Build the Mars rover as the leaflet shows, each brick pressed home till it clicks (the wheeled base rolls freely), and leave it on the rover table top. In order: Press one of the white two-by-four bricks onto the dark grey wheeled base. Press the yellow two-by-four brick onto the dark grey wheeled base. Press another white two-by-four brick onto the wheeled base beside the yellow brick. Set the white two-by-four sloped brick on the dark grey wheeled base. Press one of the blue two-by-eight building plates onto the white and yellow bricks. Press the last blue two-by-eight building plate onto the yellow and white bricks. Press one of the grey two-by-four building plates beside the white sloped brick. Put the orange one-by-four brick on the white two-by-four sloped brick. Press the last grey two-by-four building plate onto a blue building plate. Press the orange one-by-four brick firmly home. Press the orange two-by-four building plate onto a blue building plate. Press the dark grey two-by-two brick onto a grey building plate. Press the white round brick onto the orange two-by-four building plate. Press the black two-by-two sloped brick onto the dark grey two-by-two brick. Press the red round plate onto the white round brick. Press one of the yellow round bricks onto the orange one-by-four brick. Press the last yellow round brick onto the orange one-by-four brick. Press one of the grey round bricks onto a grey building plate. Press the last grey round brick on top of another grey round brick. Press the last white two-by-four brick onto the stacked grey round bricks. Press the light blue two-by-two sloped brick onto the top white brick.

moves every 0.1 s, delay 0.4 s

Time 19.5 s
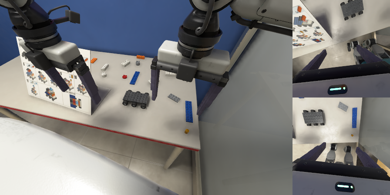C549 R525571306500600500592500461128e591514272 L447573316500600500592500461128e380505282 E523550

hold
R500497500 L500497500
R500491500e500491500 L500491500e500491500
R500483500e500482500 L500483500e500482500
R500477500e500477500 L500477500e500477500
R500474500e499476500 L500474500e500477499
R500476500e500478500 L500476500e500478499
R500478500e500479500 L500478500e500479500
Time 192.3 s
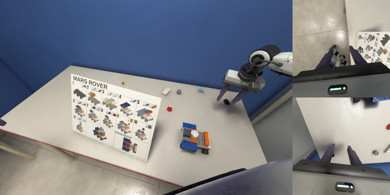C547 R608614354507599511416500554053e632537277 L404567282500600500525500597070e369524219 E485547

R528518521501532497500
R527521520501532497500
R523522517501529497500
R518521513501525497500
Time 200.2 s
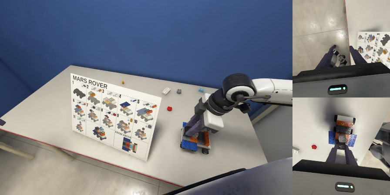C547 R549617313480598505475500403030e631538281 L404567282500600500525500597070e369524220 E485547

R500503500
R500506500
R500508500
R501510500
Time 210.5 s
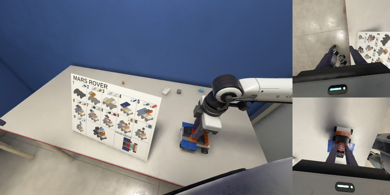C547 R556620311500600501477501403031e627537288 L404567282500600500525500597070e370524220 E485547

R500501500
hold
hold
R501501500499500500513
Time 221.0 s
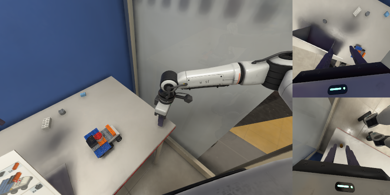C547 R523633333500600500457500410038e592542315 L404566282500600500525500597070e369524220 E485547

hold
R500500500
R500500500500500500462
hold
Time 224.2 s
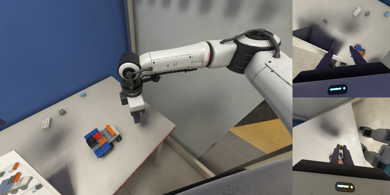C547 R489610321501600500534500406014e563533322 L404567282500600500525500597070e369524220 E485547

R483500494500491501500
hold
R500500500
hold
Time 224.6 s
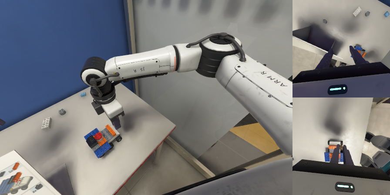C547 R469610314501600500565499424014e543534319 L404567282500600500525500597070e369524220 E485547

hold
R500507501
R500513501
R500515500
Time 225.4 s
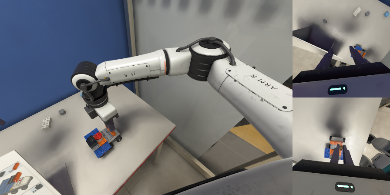C547 R464613312500600500571500430014e539536318 L404567282500600500525500597070e369524220 E485547

R500506500
hold
hold
hold
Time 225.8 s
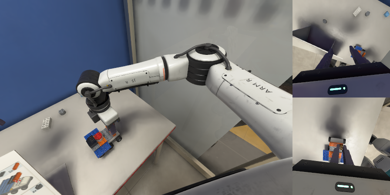C547 R464619312500600500571500430014e538540318 L404567282500600500525500597070e369524220 E485547

hold
hold
R501500500
R501499500
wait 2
R500501501
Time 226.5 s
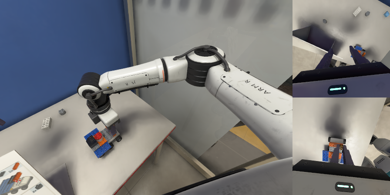C547 R464620312500600500571500430014e538540318 L404567282500600500525500597070e369524220 E485547

R500503501
R500505500
R500506500
R500507500
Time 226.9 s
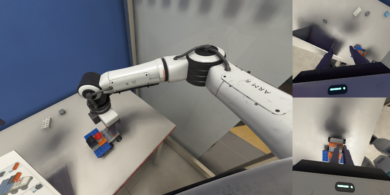C547 R465620312500600500571500430014e539540318 L404567282500600500525500597070e369524220 E485547

R501508500
R501509500
hold
R501507500
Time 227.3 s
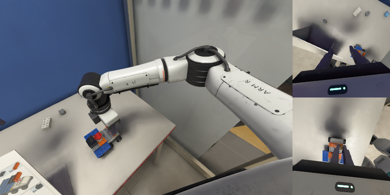C547 R464620313500600500571500430014e538540318 L404567282500600500525500597070e369524220 E485547

R501506500
hold
hold
hold
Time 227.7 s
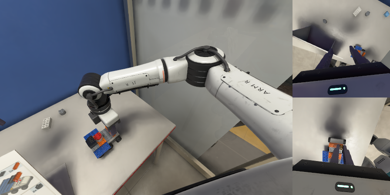C547 R464621312500600500571500430014e538541318 L404567282500600500525500597070e369524220 E485547

R501502500
R500499500
R500498500
R499498499
R499500499
R500503499
hold
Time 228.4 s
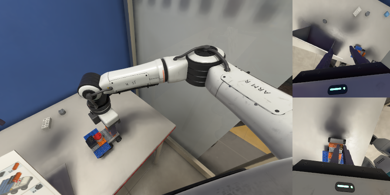C547 R465620312500600500571500430014e539540318 L404567282500600500525500597070e369524220 E485547

hold
hold
hold
hold
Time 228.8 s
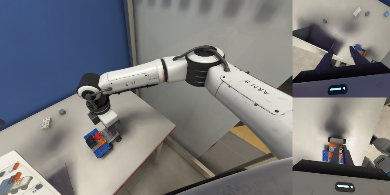C547 R464620312500600500571500430014e538540318 L404567282500600500525500597070e369524220 E485547

R500500500
R501498500
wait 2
R500502500
R500504500
R500505500
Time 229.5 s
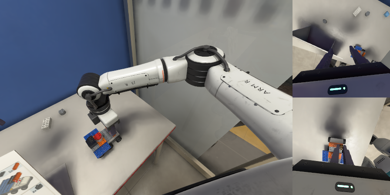C547 R464620312500600500571500430014e538540318 L404567282500600500525500597070e369524220 E485547

R500506500
R500507501
R500508501
hold
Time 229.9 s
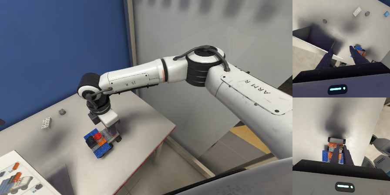C547 R464620312500600500571500430014e538540318 L404567282500600500525500597070e369524220 E485547

hold
R500507501
R500506501
hold
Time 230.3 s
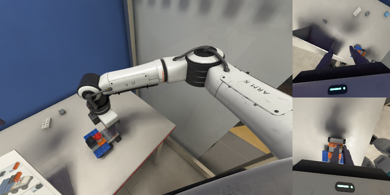C547 R464621312500600500571500430014e538541318 L404567282500600500525500597070e369524220 E485547

hold
hold
R500502501
R500500500
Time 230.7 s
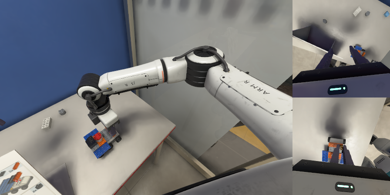C547 R464621312500600500571500430014e538541318 L404567282500600500525500597070e369524220 E485547

R500499501
R499499501
R499501500
R500503500
R500503500
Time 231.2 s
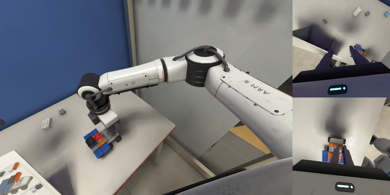C547 R464620312500600500571500430014e538540318 L404567282500600500525500597070e369524220 E485547

hold
hold
hold
hold
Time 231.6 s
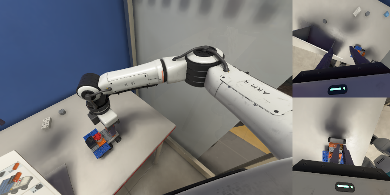C547 R464621312500600500571500430014e538541318 L404566282500600500525500597070e369524220 E485547

R500500500
R500499500
hold
hold
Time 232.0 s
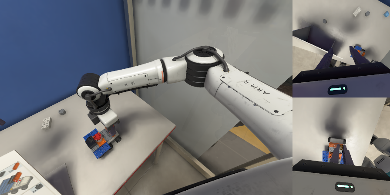C547 R464621312500600500571500430014e538541318 L404567282500600500525500597070e369524220 E485547

R500501500
R500503500
R500505500
R500506500
R500507500
R500508500
hold
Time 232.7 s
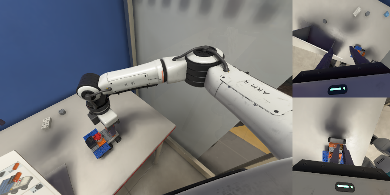C547 R464621312500600500571500430014e538541318 L404567282500600500525500597070e369524220 E485547

hold
hold
R501507501
hold
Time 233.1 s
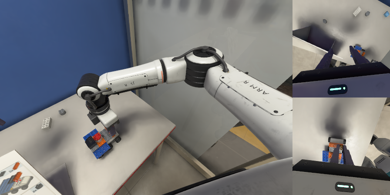C547 R464621312500600500571500430014e537541318 L404567282500600500525500597070e369524220 E485547

hold
hold
R500503500
R500500500
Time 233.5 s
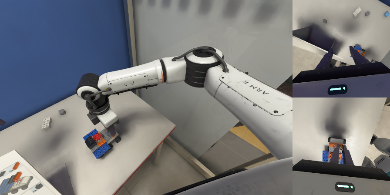C547 R464621312500600500571500430014e537541318 L404567282500600500525500597070e369524220 E485547

R501499499
hold
R500501499
R500503500
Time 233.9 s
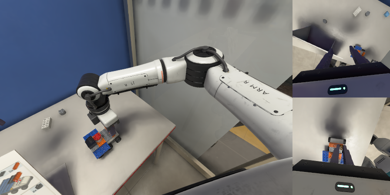C547 R464621312500600500571500430014e538541318 L404567282500600500525500597070e369524220 E485547

R500503500
hold
hold
hold
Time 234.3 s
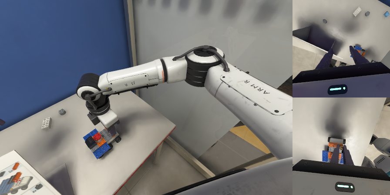C547 R464620311500600500571500430014e538540318 L404566282500600500525500597070e369524220 E485547

hold
R500505500
R500507500
R501508500
R501509501
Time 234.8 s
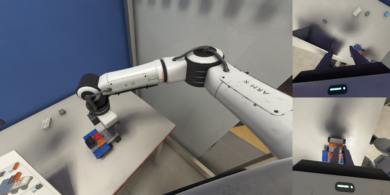C547 R464621311500600500571500430014e538541318 L404567282500600500525500597070e369524220 E485547

hold
hold
R501508500
R501507500
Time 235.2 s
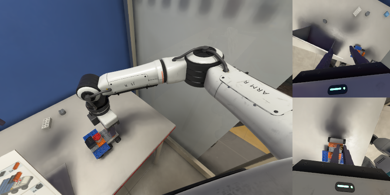C547 R464621311500600500571500430014e538541318 L404567282500600500525500597070e369524220 E485547

hold
R501507501
hold
hold
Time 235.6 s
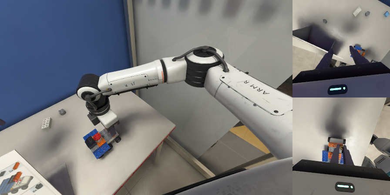C547 R464621311500600500571500430014e538541318 L404567282500600500525500597070e369524220 E485547

hold
R500503500
R500500500
R500499500
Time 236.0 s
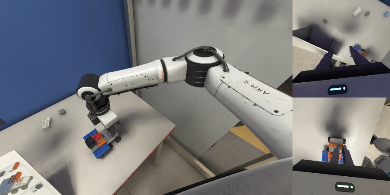C547 R464621312500600500571500430014e538541318 L404567282500600500525500597070e369524220 E485547

R500499501
R500501501
R500503501
R500503500
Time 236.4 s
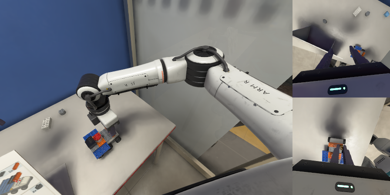C547 R464620311500600500571500430014e538540318 L404567282500600500525500597070e369524220 E485547

hold
hold
hold
hold
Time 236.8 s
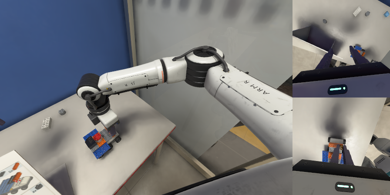C547 R464621312500600500571500430014e538541318 L404566282500600500525500597070e369524220 E485547

R500503500
R500505500
R500506500
R500505500
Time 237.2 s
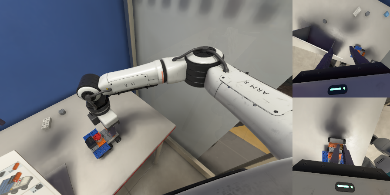C547 R464621312500600500571500430014e538541318 L404567282500600500525500597070e369524220 E485547

hold
hold
R500504500
R500503500
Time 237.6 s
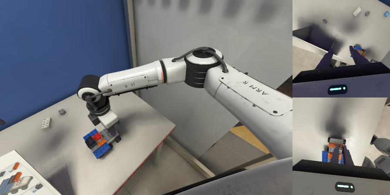C547 R464622312500600500571500430014e538541318 L404567282500600500525500597070e369524220 E485547

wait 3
R500504500
R500505500
R500506500
R501508500
hold
hold
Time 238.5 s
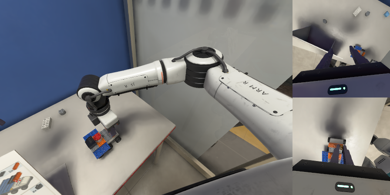C547 R464622312500600500571500430014e538541318 L404567282500600500525500597070e369524220 E485547

R501506500
R501504500
R500503500
hold
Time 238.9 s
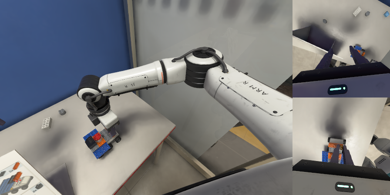C547 R464622312500600500571500430014e538541318 L404567282500600500525500597070e369524220 E485547

hold
R500503500500500500513
hold
hold
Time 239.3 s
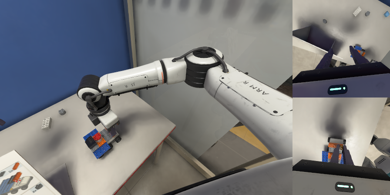C547 R464622312500600500571500430014e538541318 L404567282500600500525500597070e369524220 E485547

hold
hold
hold
R500496500
R500483500
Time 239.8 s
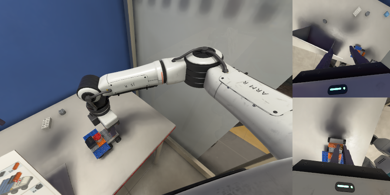C547 R464622312500600500571500430022e538541318 L404567282500600500525500597070e369524220 E485547

R503468502e506480503
R511459505e514475504
R522460508e525478506
R535470513e537483507
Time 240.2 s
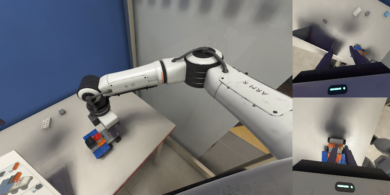C547 R464621311500600500571500430027e538541318 L404567282500600500525500597070e369524220 E485547

R545481518
R550489520
R551493520
R552496519
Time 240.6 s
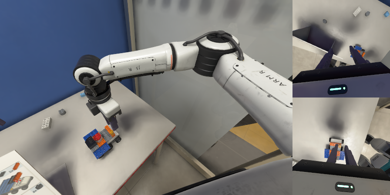C547 R469606313500600500571500430027e544532320 L404567282500600500525500597070e369524220 E485547

R552498520
R551500520
R551501520
R551500520
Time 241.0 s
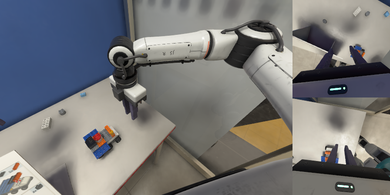C547 R490600322499600500571501430027e565529321 L404567282500600500525500597070e369524220 E485547

R551500520e540498483
R550500519
R545500518
R538501515
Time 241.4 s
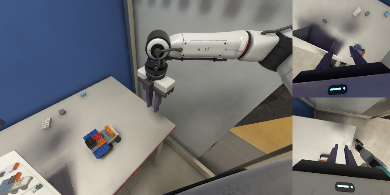C547 R512599331499600500571500430027e587530317 L404567282500600500525500597070e369524220 E485547

R527501510
R512500505
hold
hold
